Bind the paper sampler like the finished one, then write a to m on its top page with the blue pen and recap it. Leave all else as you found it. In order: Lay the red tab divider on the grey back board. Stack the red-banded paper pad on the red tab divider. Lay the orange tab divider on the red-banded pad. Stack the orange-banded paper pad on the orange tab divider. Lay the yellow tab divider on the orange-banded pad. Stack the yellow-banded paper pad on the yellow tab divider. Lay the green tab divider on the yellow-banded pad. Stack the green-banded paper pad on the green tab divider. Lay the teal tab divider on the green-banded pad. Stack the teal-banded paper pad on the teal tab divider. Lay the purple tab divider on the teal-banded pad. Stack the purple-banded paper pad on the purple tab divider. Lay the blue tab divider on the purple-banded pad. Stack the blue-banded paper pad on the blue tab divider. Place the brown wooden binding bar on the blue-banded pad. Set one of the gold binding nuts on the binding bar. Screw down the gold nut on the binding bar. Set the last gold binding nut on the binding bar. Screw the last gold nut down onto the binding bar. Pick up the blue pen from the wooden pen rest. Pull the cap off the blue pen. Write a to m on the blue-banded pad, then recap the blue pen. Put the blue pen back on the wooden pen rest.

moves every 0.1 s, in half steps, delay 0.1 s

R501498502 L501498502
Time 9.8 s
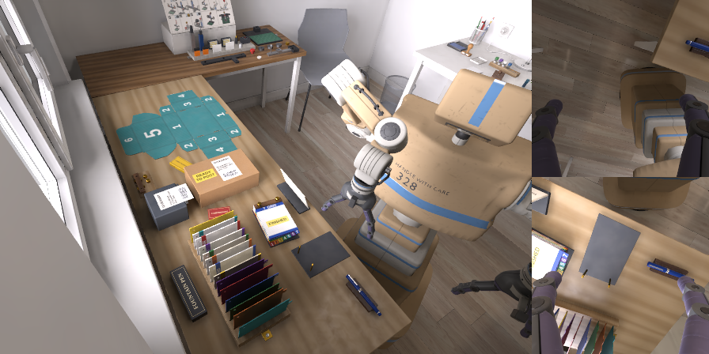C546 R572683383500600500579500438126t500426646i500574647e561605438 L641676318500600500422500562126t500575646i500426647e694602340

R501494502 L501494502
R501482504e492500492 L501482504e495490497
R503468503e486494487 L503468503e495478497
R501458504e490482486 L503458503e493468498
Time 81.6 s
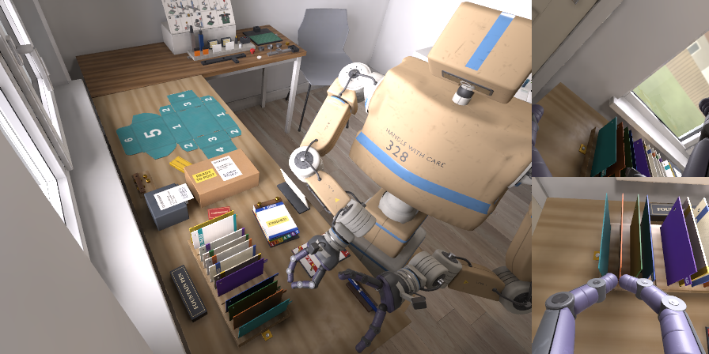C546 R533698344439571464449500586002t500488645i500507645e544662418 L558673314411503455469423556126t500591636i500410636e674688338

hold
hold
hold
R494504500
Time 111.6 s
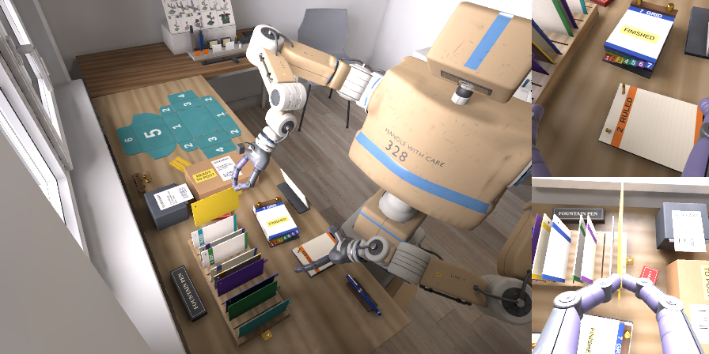C546 R492676407451582469448502585000t500495645i500506646e509600475 L551709374441568544560501580126t500591636i500410636e642661319

R500468432459472478500 L490464457528456527500
R507476428447466475500 L494462458528458525500
R520484430441468473500 L500460456530456525500
R540490441442476464500 L506458455530456525500e563542524
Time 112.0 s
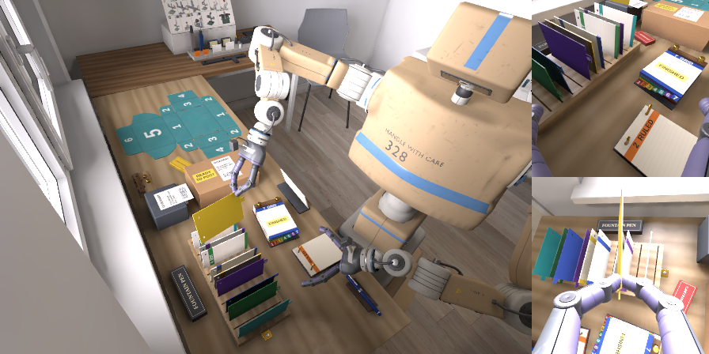C546 R494670394471576441437531571000t500495645i500506646e510608488 L548701365418547533533491594126t500591636i500410636e658671319

R559494452450486454500 L510456454530456525500e554538529
R572494459464496444500 L513454451530456525500
R578494466477504434500 L518452451531456522500
R577492470493508429500 L521450450531456522500
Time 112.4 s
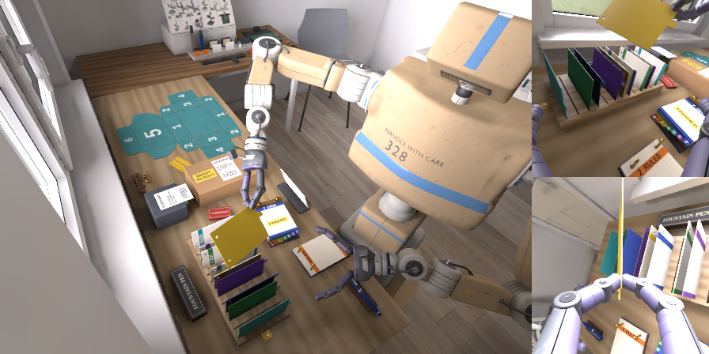C546 R505668382500555417448571547000t500495645i500506646e511618495 L549691354404527512505473596126t500591636i500410636e670680325

R570492476503510431500 L524450452531456522500
R566492482512514432500e490494472 L528450451533458522500
R564494484517514433500e489490470 L532448450533458522500
R560494485521516434500 L535450447533458522500
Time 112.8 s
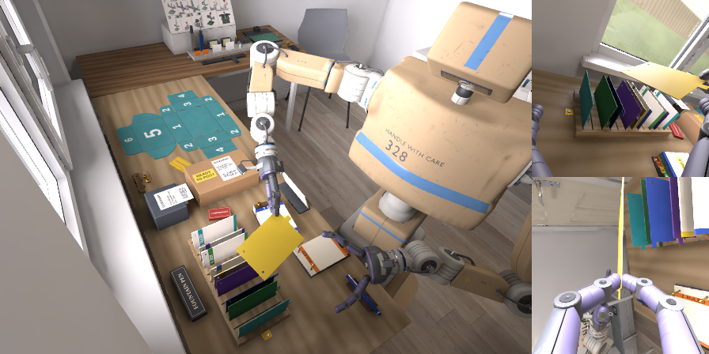C546 R521667377520551416495586551000t500495645i500506646e510619491 L554680342402512485481449584126t500591636i500410636e677687336

R557498488527518434500 L535452449533460522500
R553502489531518439500 L532456458529466521500e483522552
R551508488533520441500 L526466468523474516500e483518542
R541516484536524442500 L516482483513486509500e487510527
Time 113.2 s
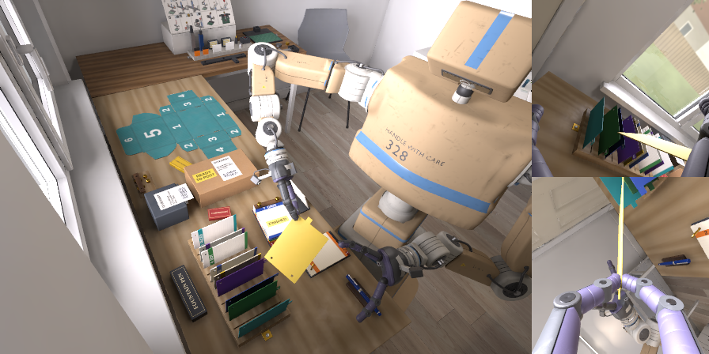C546 R534667374535553423541566564000t500495645i500506646e508618484 L562671330408504460470427562126t500591636i500410636e676691348

R532524481536530444500 Le493502512
R519534472533534447500
R506542461530538450500 L501496502
R493540446518544451500e498538455
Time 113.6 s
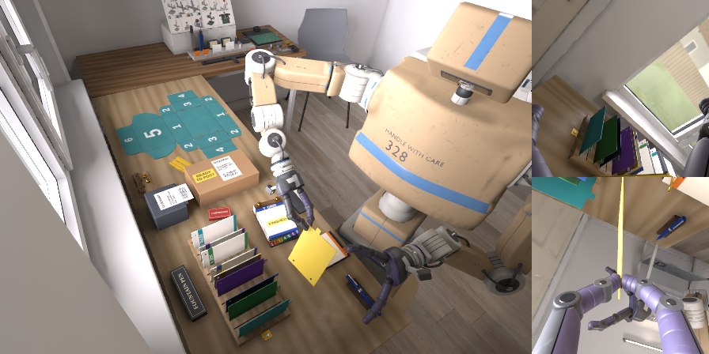C546 R540673370542556429574524563000t500495645i500506646e506620474 L564669328411503455469423556126t500591636i500410636e675693351

R487530431501550452500e501552466
R485510425480550458500e506568476
R487494425466550462500 L500498500
R499474436459550466500 L481504491
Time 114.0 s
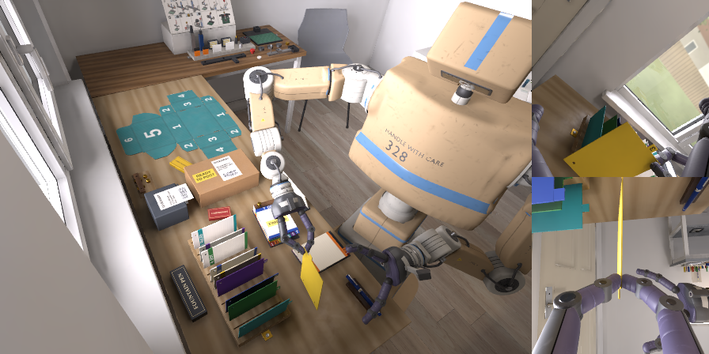C546 R538680355535543417593491535000t500495645i500506646e506631467 L563669328411503455469423556126t500591636i500410636e675693352

R512460447456548469500 L461512480
R529452461458540470500 L453516474
R541450474463530471500 L456516475
R528466490477516484500 L476506488
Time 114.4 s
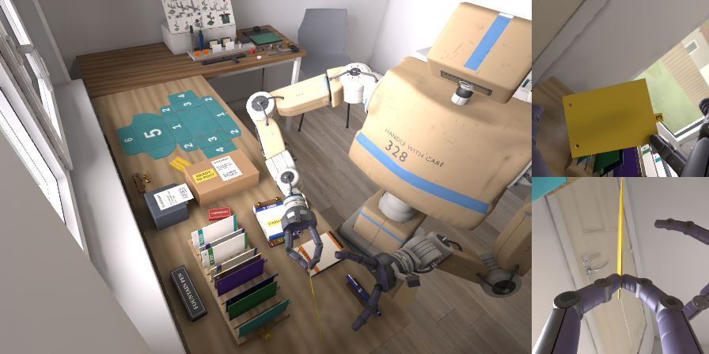C546 R540672342512510401596472509000t500495645i500506646e511649462 L556671324411503455469423556126t500591636i500410636e670692349

L493500498
hold
R502496501498502501500
hold
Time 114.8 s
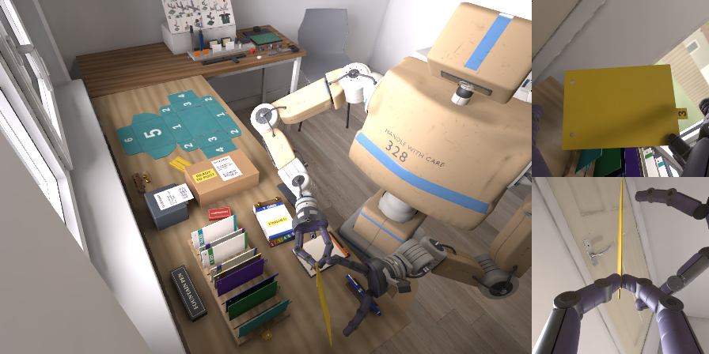C546 R543668341505500400594466505000t500495645i500506646e514655460 L552673322411503455469423556126t500591636i500410636e667691348

hold
L491500496501502502500
L475504490503506503500
L459508487505508505500e475486472
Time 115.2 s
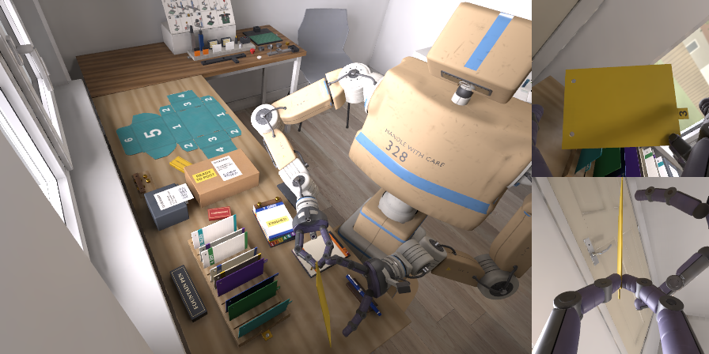C546 R543668341504500400594466504000t500495645i500506646e515656460 L551673322411502455470423556126t500591636i500410636e667691347

L454508484505508505500
L461504486503506503500
L475500492
R502496501 L487496497
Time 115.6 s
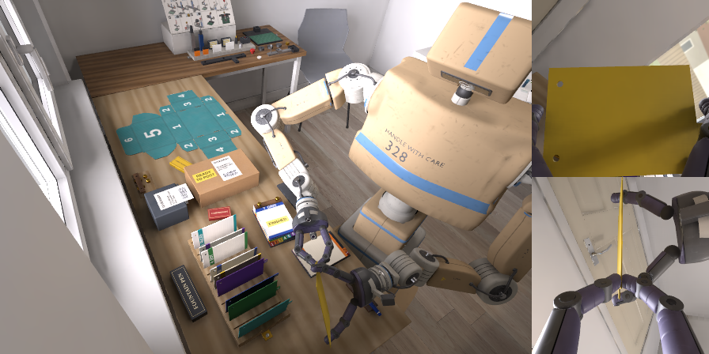C546 R543668341504500400594466504000t500495645i500506646e515656460 L542675318408501460475420555126t500591636i500410636e661688343

hold
hold
Lt500492505i500507505
Lt500486509i500513509
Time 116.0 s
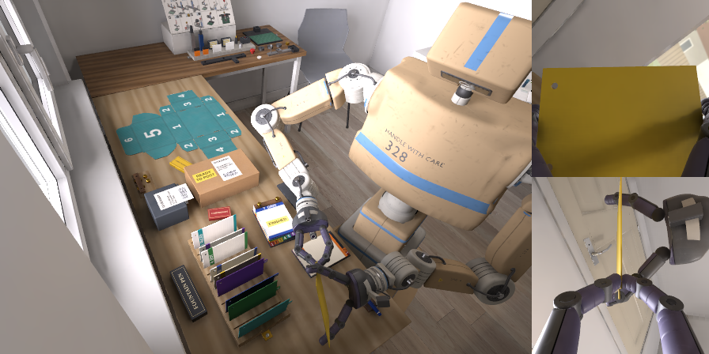C546 R543668341504500400594466504000t500495645i500506646e515656460 L540675318408501460475420555126t500591636i500410636e659688343

Li500513508
Lt500500499i500503501
Rt500525485i500461471 Lt500500499i500505501
Lt500498500i500507502
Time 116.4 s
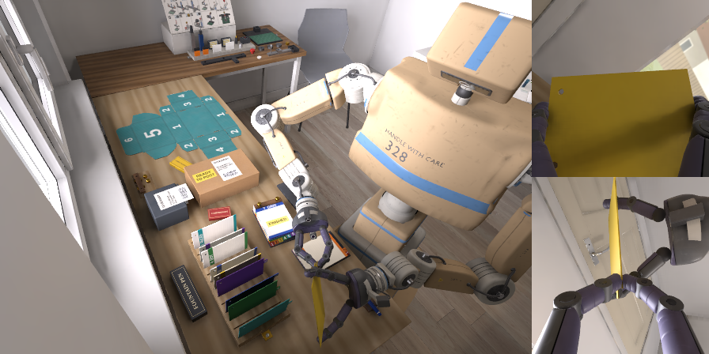C546 R543668341504500400594466504000t500495645i500506646e515656460 L540675318408501460475420555126t500584640i500417641e659688343

Lt500493503i500510504
Lt500493504
hold
hold
hold
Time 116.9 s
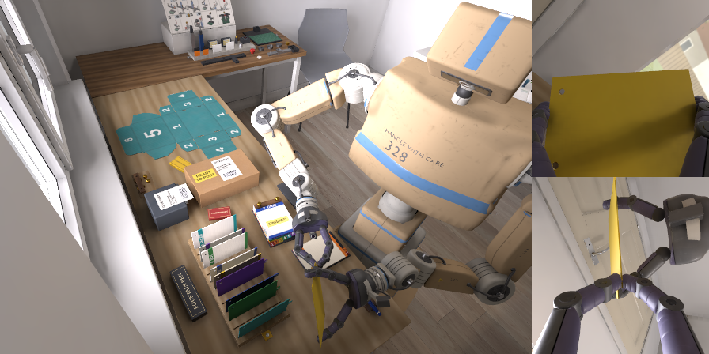C546 R543668341504500400594466504000t500495645i500506646e515656460 L540675318408501460475420555126t500582641i500419641e659688343

L502498499
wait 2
Lt500496502i500506503
Lt500499501i500502501
Lt500501499i500499499
Lt500503498i500497498
Lt500505496i500495496
Lt500504497i500496497
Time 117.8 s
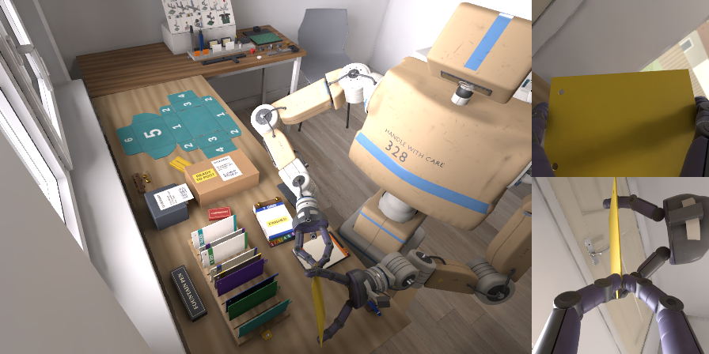C546 R543668341504500400594466504000t500495645i500506646e515656460 L540675318408501460475420555126t500584640i500417640e659688343

Li500498499
Lt500502498i500498499
Lt500502498i500498499
Lt500502499i500498499
L502496501502502499500i500498499
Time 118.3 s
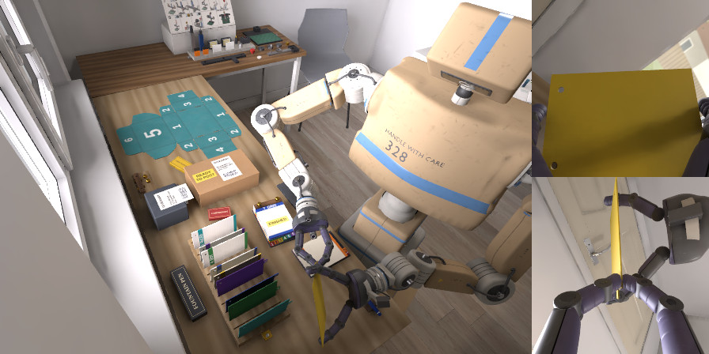C546 R543668341505500400594466504000t500495645i500506646e515656460 L540675318408501460475420555126t500589636i500412637e659688343

L499498502504508499500
L494500502504512499500e503494487
L492500502506514498500
L495500504508514498500e503494487
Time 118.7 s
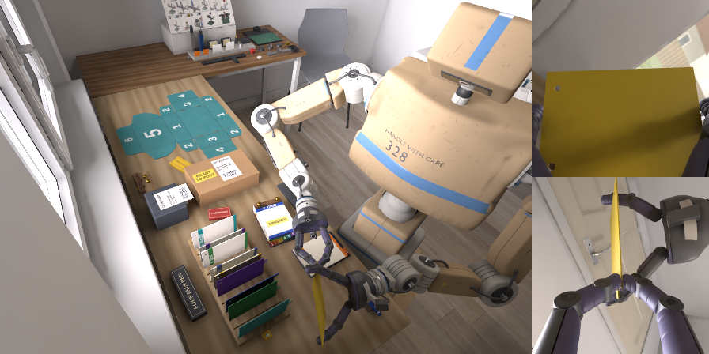C546 R543668341505500400594466504000t500495645i500506646e515656460 L539675318406503466478419554126t500590636i500411637e660687341

L499500502504510499500
hold
hold
Lt500494504i500505504
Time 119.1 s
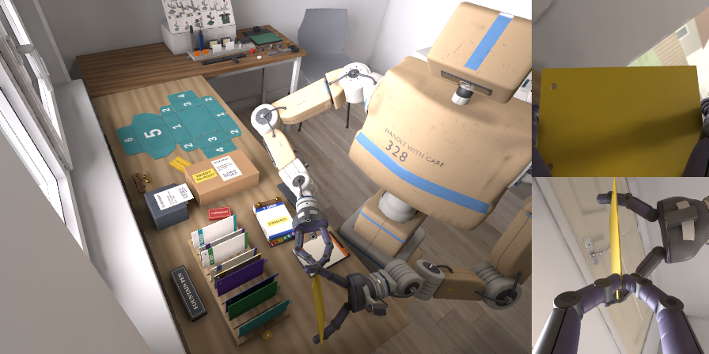C546 R543668341504500400594466504000t500495645i500506646e515656460 L538676319404504471480418553126t500590636i500411637e661686339

Lt500488508i500512508
Lt500488508i500512508
Lt500501500i500502501
Lt500500499i500504501
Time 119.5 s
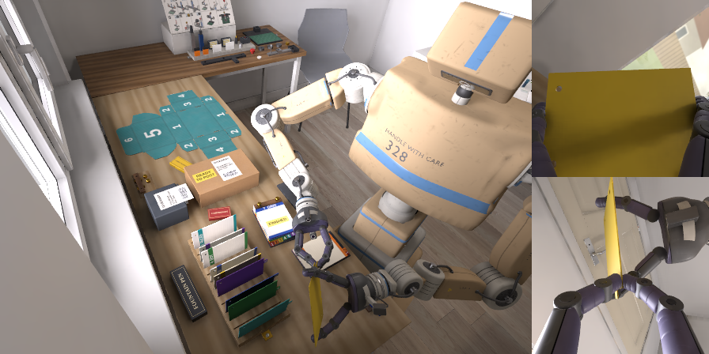C546 R543668341504500400594466504000t500495645i500506646e515656460 L538676319404504472481418553126t500583641i500415641e661686339

Lt500499500i500506502
Rt500524485i500461470 Lt500493503i500509504
Lt500493504
Lt500492504i500509504
Li500510505
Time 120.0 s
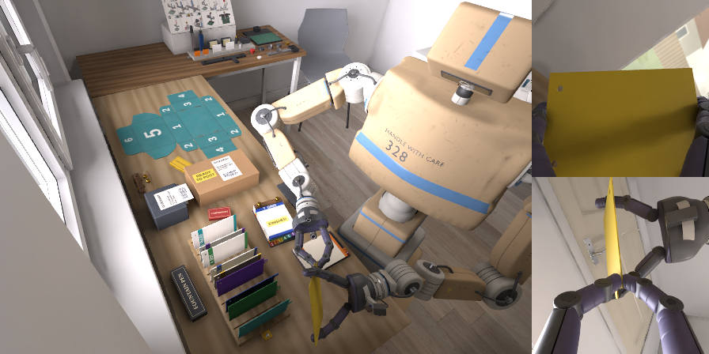C546 R543668341504500400594466504000t500495645i500506646e515656460 L538676319404504472481418553126t500583640i500418641e661686339

Lt500493503
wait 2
Lt500491504i500516506
Lt500489505i500518507
Lt500488505i500520507
Lt500487505i500520507
Lt500486506i500522508
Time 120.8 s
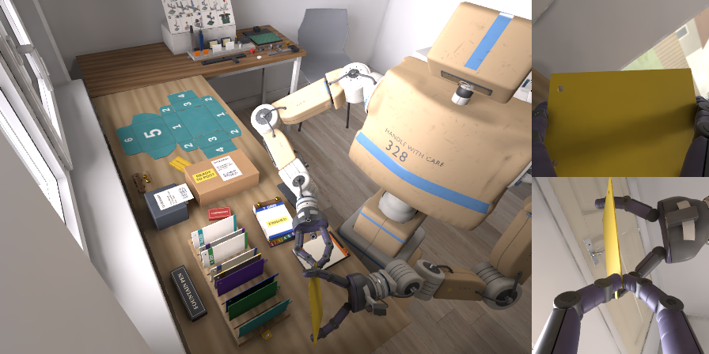C546 R543668341504500400594466504000t500495645i500506646e515656460 L538676319404504472481418553126t500582641i500419642e661686339

Lt500485506i500523508
Rt500519490i500468479 Lt500485506i500524508
Rt500507497i500488494 Lt500483506i500526508
Rt500499500i500501500 Li500527508
Rt500497500i500503500 Lt500482507i500529509
Rt500495500i500504500 Lt500481507i500531509
Rt500491500i500506499 Lt500480507i500532509
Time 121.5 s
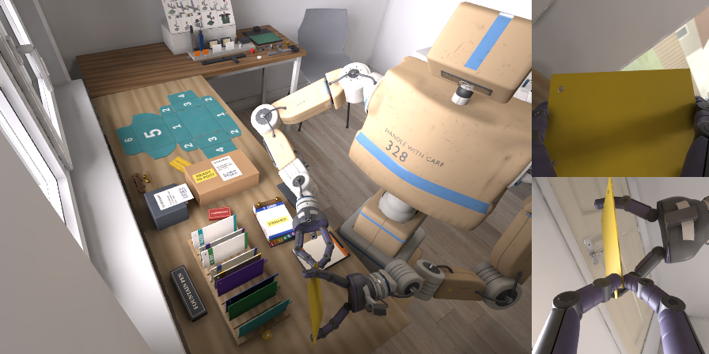C546 R543668341505500400594466504000t500493645i500509647e515656460 L538676319404504472481418553126t500580642i500419642e661686339

Lt500479507i500534509
Rt500495501i500504500
Lt500477507i500537509
Li500539509
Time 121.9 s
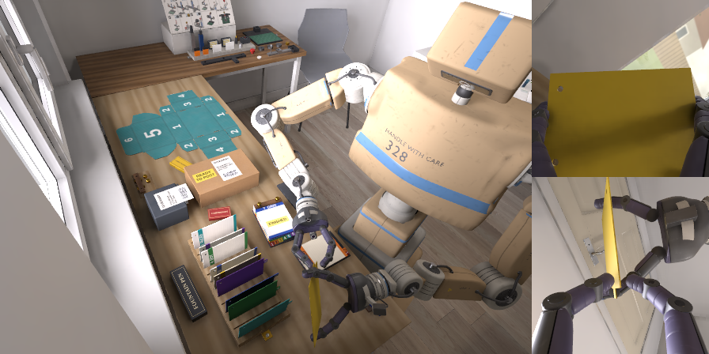C546 R543668341505500400594466504014t500484646i500515646e515656460 L538676319404504472480418553126t500580642i500419642e661686339

R501498504 Lt500476508i500540509
R502498516 Lt500475508i500542509
R502500529502498501500t500501500 Lt500474508i500543509
R506510529508494512500t500506498i500493498 Lt500472508i500545509
R508524523514490527500t500503500i500497500e485472513
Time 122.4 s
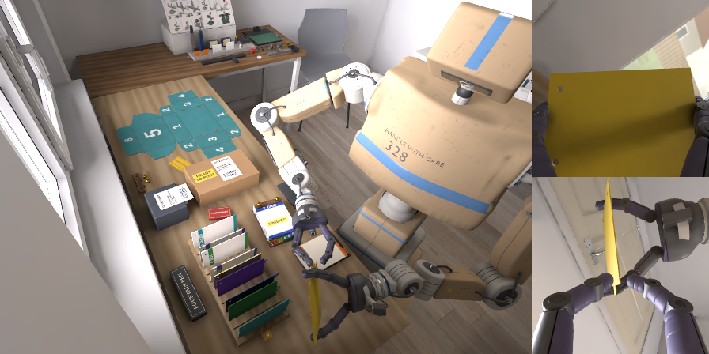C546 R543668344505500400594466505014t500484646i500515646e514655463 L538676319404504472481418553126t500580642i500419642e661686339

R511538511519486538500t500506498i500491497e483464499 Lt500471508i500548508
R515544500523482545500t500499501i500501501
R515546496525480551500
R513544496525478551500t500498501 Lt500470508i500549508
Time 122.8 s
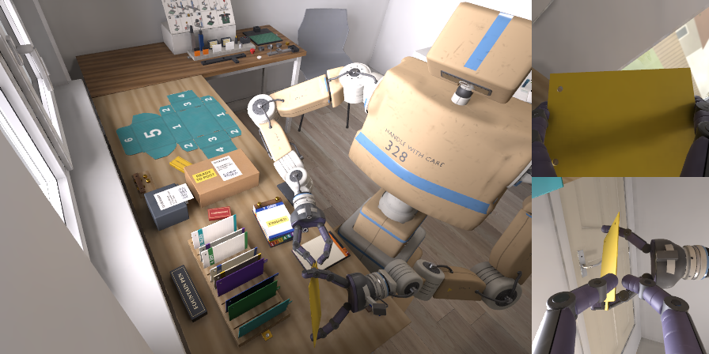C546 R545677347513516402599492512003t500490645i500509645e511649463 L538676319404504471480418553126t500580642i500420642e661686339

R512540499525476553500
R508536500525478551500
R504532501524478549500
R501530504525474551500e496448455
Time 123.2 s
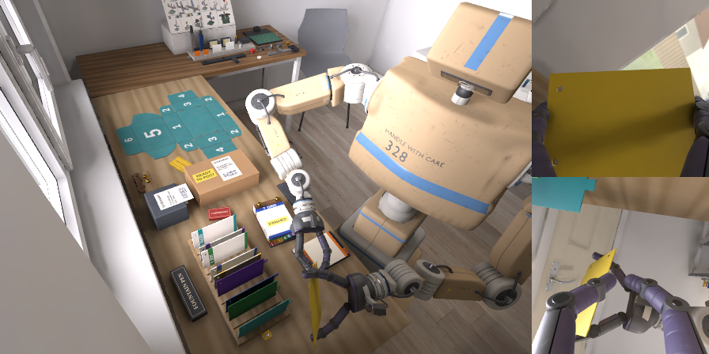C546 R547687347518538409592526529008t500488646i500512646e509641457 L538676319404504471480418553126t500579642i500420642e661686339

R500526506523474552500e498444455
R497522511522474550500
R494516514522472548500
R492514517524472549500
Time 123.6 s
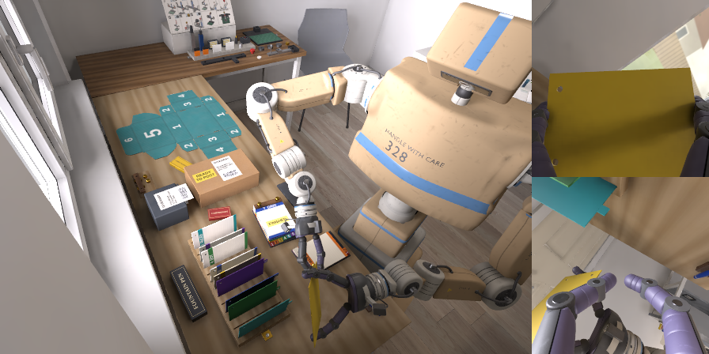C546 R546694349515561422565553554008t500488646i500512646e509628447 L538676319404504471480418553126t500579642i500419642e661686339

R491510521524470549500
R488508524524470547500
R487504527523470545500
R483502528524470547500 L502498501500502500500
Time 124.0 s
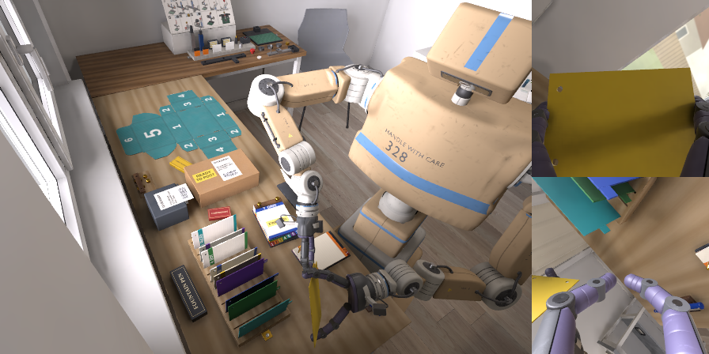C546 R543697353507575434534560572008t500488646i500512646e511620441 L538676319404504471481418553126t500579642i500419642e661686339

R479498529526470547500 L503504512491508496500e502500501
R478494531525470545500 L505512524479514491500e506504507
R474490532525472545500 L505520540469524484500e509502502
R469490531527472546500 L508526550461532480500
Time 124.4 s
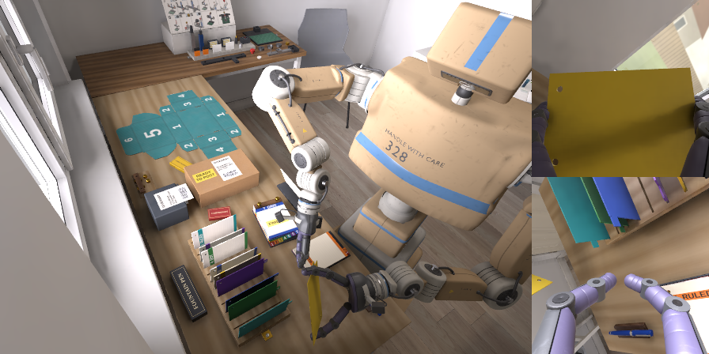C546 R538698360492585449495551586008t500488646i500512646e515609434 L538677321403505477481423560126t500579642i500419642e662687340

R461488530530474548500e541456455 L512532557459538478500
R454486527527476546500e543460459 L517534560463540477500
R443484526528476548500e541472462 L522534562464542477500
R440488523527478546500e535488463 L524534564466544476500
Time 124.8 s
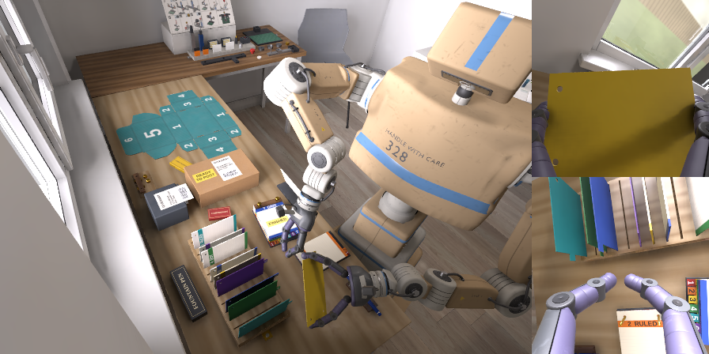C546 R528696366470588462463526589008t500488646i500512646e523600425 L540685334402518499490446584126t500579642i500419642e665684333

R449500512520486534500e519512472 L530536564466546476500
R461512503510494520500e497532488 L534534563468548476500
R480512502505498509500 L538534562470548475500
L541532563468548476500
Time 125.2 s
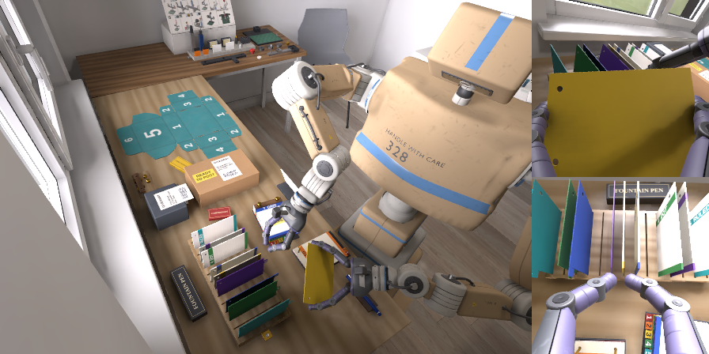C546 R516696369452582471449501586008t500488646i500512646e527601421 L546694348410537524513469594126t500579642i500419642e664677323

L546530562467548478500
L550528561467548478500
L552528558469548478500
L552528558469550479500
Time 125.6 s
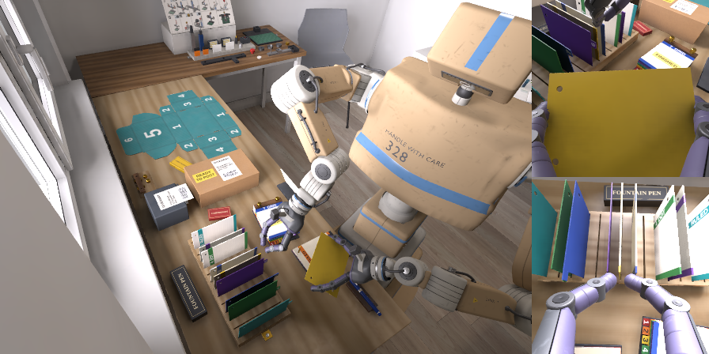C546 R516697369451582471449500586008t500488646i500512646e527602420 L557701361430558541542488590126t500579642i500419642e657670318

L555526555470550481500
L556524553468550482500e439454498
L557524548470550483500e437452503
L556524545472546483500e440456508
